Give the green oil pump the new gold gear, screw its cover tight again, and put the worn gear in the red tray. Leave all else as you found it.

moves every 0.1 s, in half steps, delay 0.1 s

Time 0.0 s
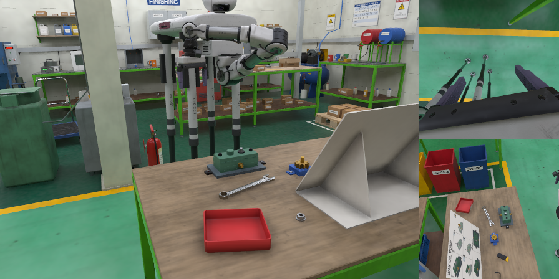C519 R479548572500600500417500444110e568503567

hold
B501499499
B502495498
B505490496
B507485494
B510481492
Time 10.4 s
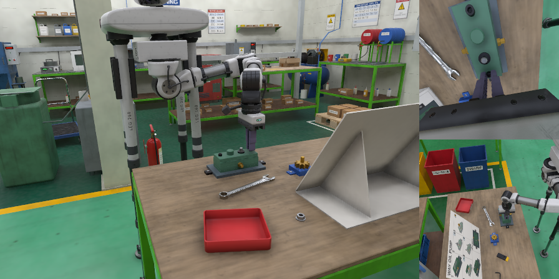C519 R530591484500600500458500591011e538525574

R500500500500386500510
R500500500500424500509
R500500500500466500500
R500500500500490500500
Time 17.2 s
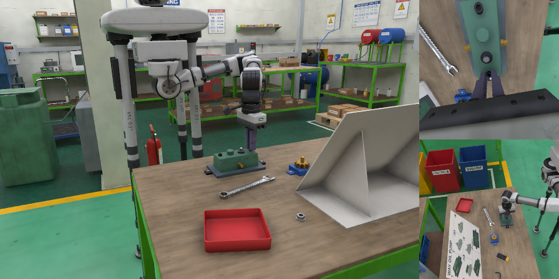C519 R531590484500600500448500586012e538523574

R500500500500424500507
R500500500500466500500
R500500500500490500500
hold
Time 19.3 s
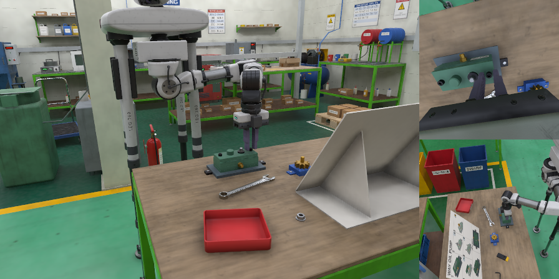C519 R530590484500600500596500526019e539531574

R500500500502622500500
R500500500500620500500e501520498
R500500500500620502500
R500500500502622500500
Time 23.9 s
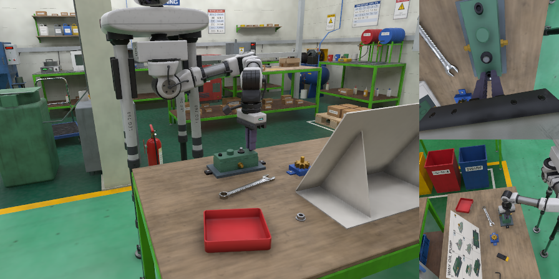C519 R530590484500600500448500585011e538523574

R500500500500424500509
R500500500500466500500
hold
hold
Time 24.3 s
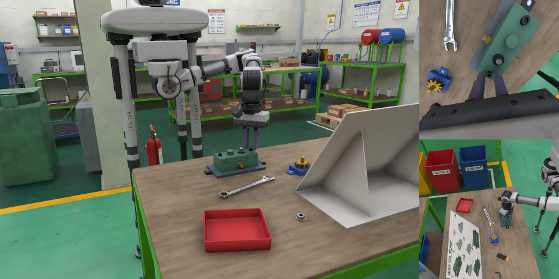C519 R531590484500600500410500544020e537521573

hold
hold
R500500500500548500500
R500500500500598500500
R500500500500620500500
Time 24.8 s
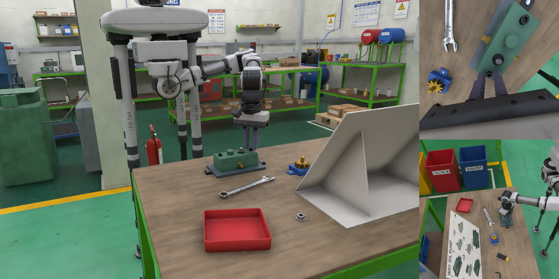C519 R530590484500600500416500554020e537521574

R500500500500620500500
R500500500500620500500
R500500500500622500500e504526501
R500500500500622500500
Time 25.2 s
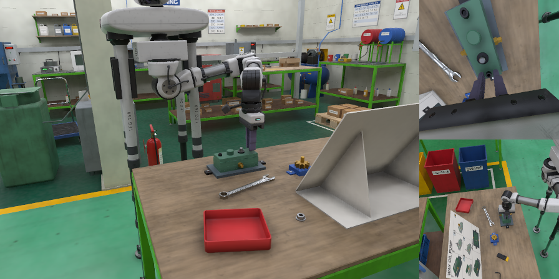C519 R530590484500600500487500599020e538525574

R500500500502620500500
R500500500502620500500
R500500500500622500500
R500500500500622500500e502524501
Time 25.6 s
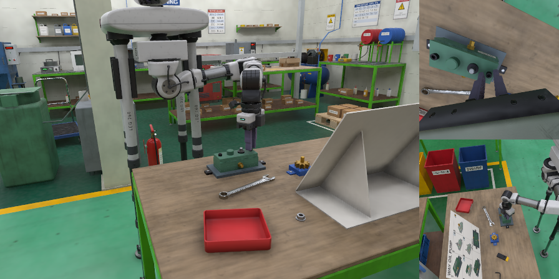C519 R530590484500600501569499573020e539529574

R500500500500622500500
R500502500502620500500
R500500500502620500500
R500500500500622502500
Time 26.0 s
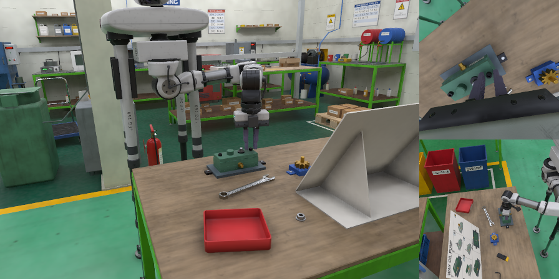C519 R531590484501600500600499493020e539533574

R500500500500622502500
R500500500502620500500
R500500500502620500500
R500500500500622500500e500518502
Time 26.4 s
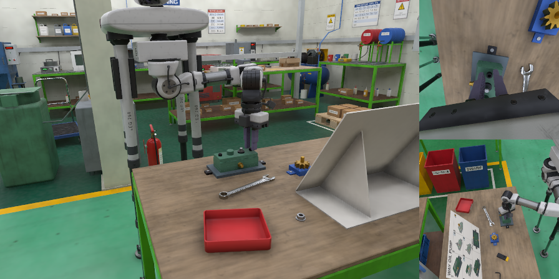C519 R530590484500600500558500419020e539535574

R500500500500622500500
R500500500502620500500
R500500500502620500500
R500502500500622502500
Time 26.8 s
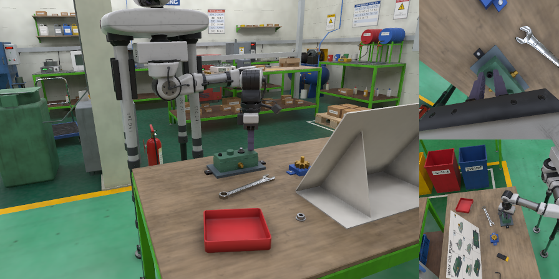C519 R531590484501600500474500403020e540538574

R500500500500622502500
R500500500500620500500
R500500500502614500481
R500500500502576500500
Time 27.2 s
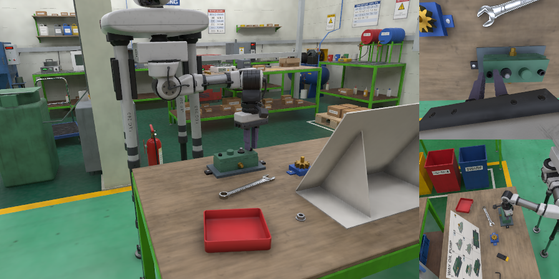C519 R530590484500600500409500458020e540540574

R500500500500534500500
R500500500500510500500
hold
hold
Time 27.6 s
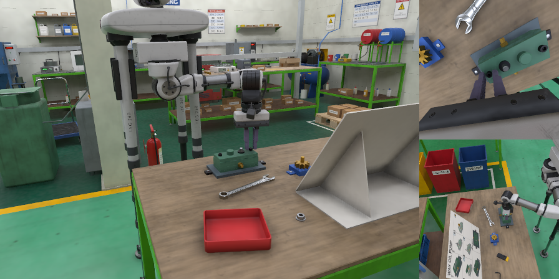C519 R530590484500600500400500493013e540541573

hold
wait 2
R500500500500450498500
R500500500500402498500e500500502
R500500500498382499500
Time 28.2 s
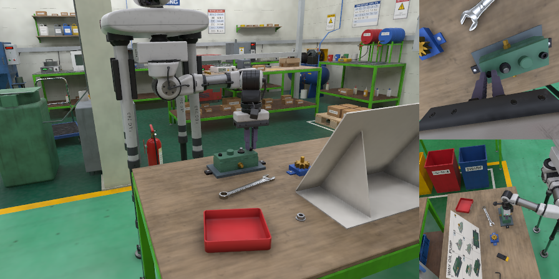C519 R530590484500600500405500470012e540540573

R502500500498380500500
R502500500500378500500
R502500500500378500500
R502500501500378500500
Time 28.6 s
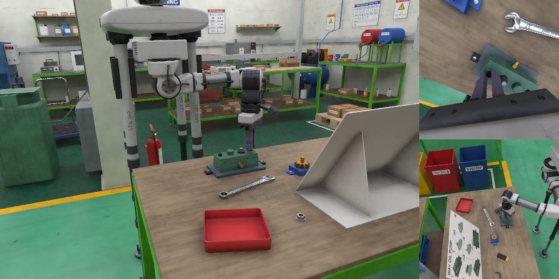C519 R530590484500600500462500407012e540539574

R502500501500378498500
R502500501500378498500
R502500501500380500500
R502500501500380500500
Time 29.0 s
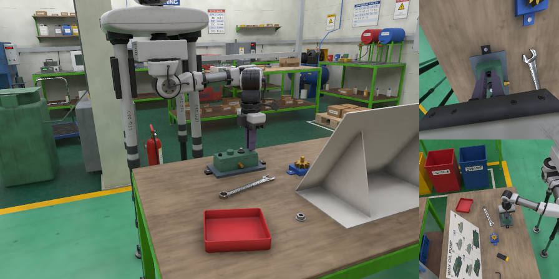C519 R530590484500600500547500412012e540537574

R503500503500378498500
R503500503500378498500
R501500504500378498500e498492500
R501500504500378500500
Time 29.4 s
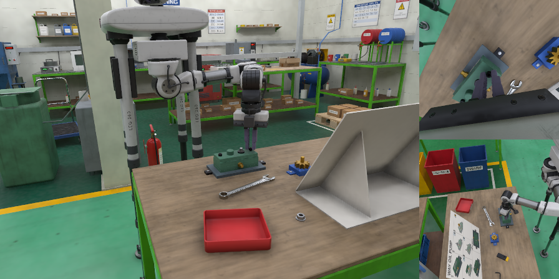C519 R530590483500600500598500480012e539533574

R501500504500378500500
R501500504500378500500
R501500504500380500500
R501500504500380500500
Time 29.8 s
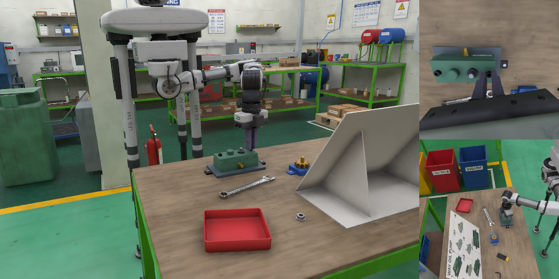C519 R531590483500600500577500563012e539531574

R499500502500378500500
R499500502500378500500
R499500502500378500500e498486499
R499500502500380500500
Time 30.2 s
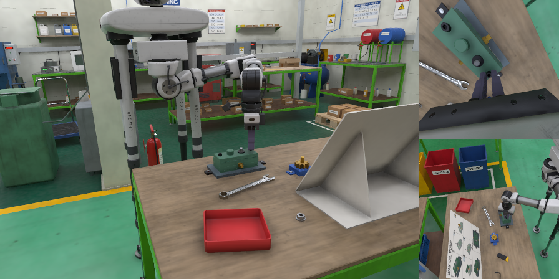C519 R531590484500600500500500600012e538526574

R499500502500380500500
R499500502500378500500
R500500500498386500510
R500500500498424500507
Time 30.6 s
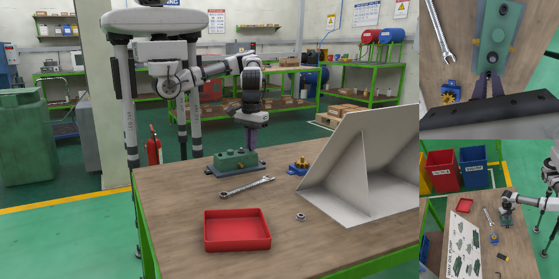C519 R531590484500600500423500564012e538522574

R500500500500466500500
R500500500500490500500
hold
hold
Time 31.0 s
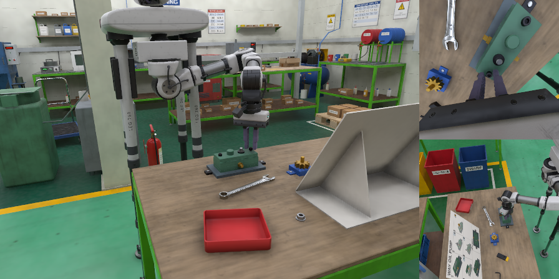C519 R530590484500600500410500543019e537520574

hold
hold
R500500500500550500500
R500500500502598500500
R500500500502618500500e506528500
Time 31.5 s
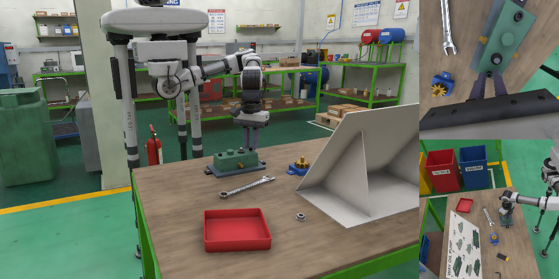C519 R530590484500600500422500563019e537521574

R500500498500620500500
R500500500500622500500
R500500500500622500500
R500500500502622500500
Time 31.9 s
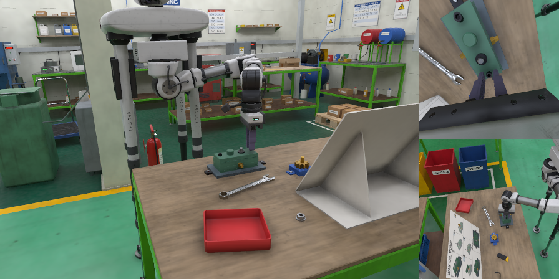C519 R530590484500600500499500600019e538526574

R500500500502622500500
R500500500500620500500
R500500500500620500500e503524503
R500500500500622500500
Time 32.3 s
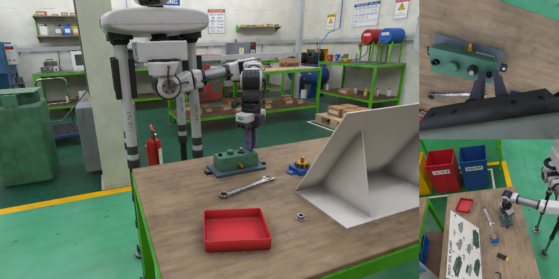C519 R530590484500600500576500565019e539529574

R500500500502622501500
R500500500502620500500
R500500500500620500500
R500500500500622500500
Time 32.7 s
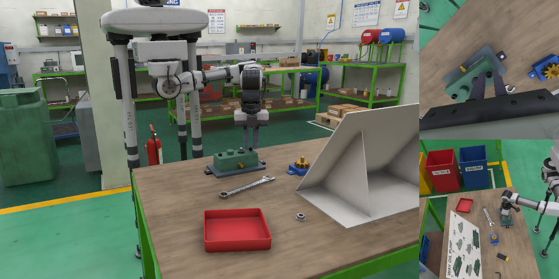C519 R530590484501600500598500483019e539533574

R500500500502622500500e502520501
R500500500502622500500
R500500500502620501500
R500500500500620502500
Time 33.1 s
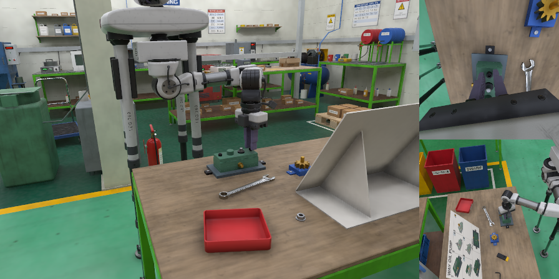C519 R530590484501600500549500413019e540537574

R500500500500622500500
R500500500500622500500
R500500500502620500500
R500500500502620500500
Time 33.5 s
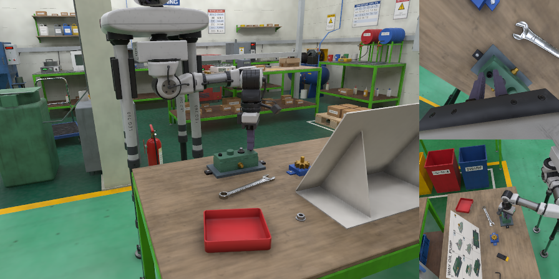C519 R530590484500600500464500407019e540538574

R500500500500622500500
R500500500500622500500e501518496
R500502500502614500481
R500502500502576500500
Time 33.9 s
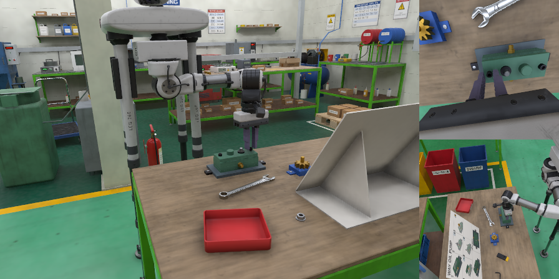C519 R530590484500600500405500468019e540541574

R500500500500534500500
R500498500500510500500
hold
hold
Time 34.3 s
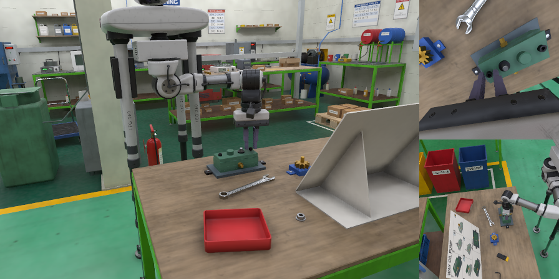C519 R530590484500600500400500493016e540541573

hold
hold
hold
R500500500500450500500
R500500500500402500500
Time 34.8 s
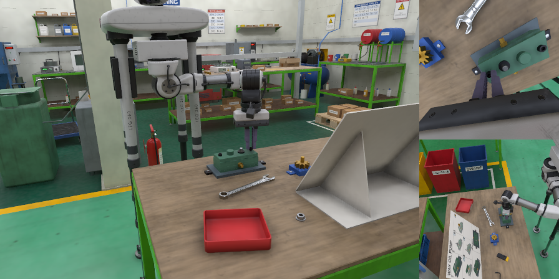C519 R530590484500600500401500490011e540541573

R500500500500382500500
R500500500498380500500
R500500500498378499500
R502500500500378498500
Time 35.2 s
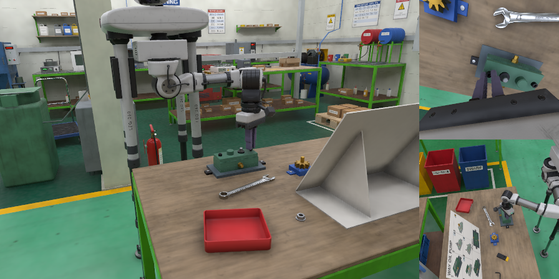C519 R530590484500600500443500418011e540539574

R502500501500378500500
R502500501500380500500e499494504
R502500501500380500500
R500500502500378500500
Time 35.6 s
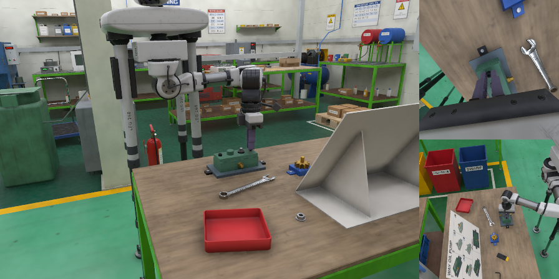C519 R530590484500600500526500403011e540537574

R500500502500378498500
R500500502500378498500e499490504
R500500502500378500500
R500500502500378500500
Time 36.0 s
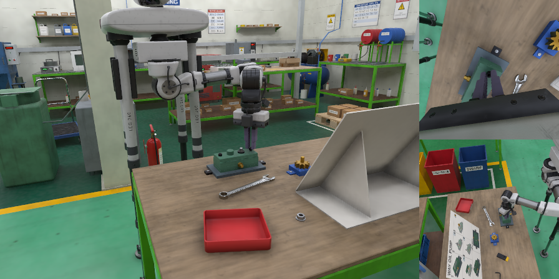C519 R530590484500600500591500459011e539535574

R500500502500380498500
R500500502500380498500
R500500502500378500500e499488502
R500500502500378500500
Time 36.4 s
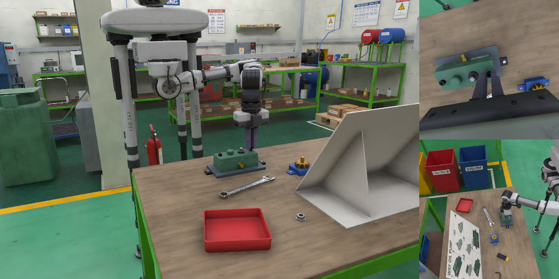C519 R530590484500600500590500544011e539531574

R500500502500380500500
R500500502500380500500
R500500502500378498500
R500500502500378498500e497484503
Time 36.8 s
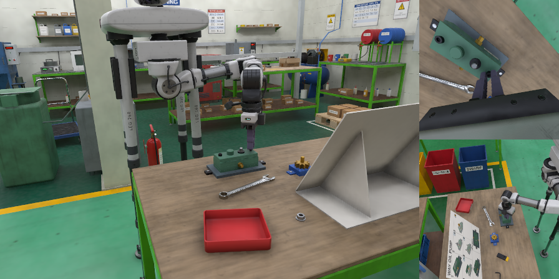C519 R530590484500600500523500597011e539528574

R500500500500378500500
R500500500500378500500
R500500500500380500500
R500500500500388500510
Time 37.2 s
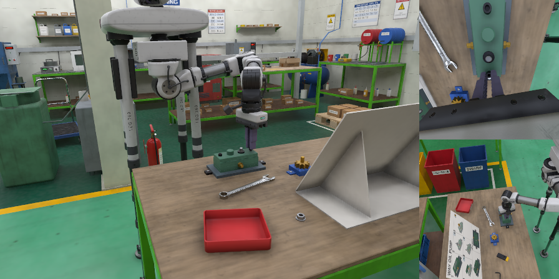C519 R530589484500600500439500579011e538524574

R500500500500424498509
R500500500500464498500
R500500500500490500500
hold
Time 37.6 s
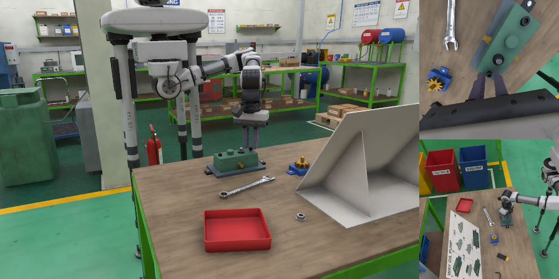C519 R530589484501600500410500543020e537519573

hold
hold
hold
R500500500500546500500
R500502500500592500500e505526505
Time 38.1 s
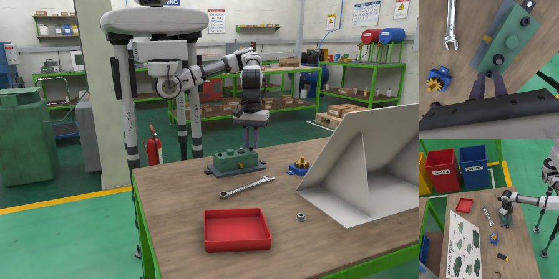C519 R530589484500600500411500546020e537520573

R500502502500612500500
R500500500500612500500
R500498500502612500500
R500500500502614500500
